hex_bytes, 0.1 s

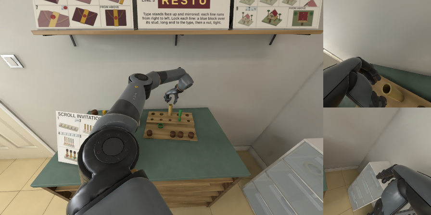R 515 204 55, 0 100 0, 79 0 61, 96, tips 17 -13 122, 29 106 123, 6 107 125, -18 107 121. L 76 470 700, 0 100 0, 83 0 -55, 38, tips 17 -19 124, 26 -74 125, 6 -74 125, -13 -40 66. Base. Head 52 37. Camera 635, 0 60 80, 100 0 0

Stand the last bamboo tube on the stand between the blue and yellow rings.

8008008008008008000008008008008008008008008008008008008008127F082F800800800991800800800800800800800800800800800800800800800800800
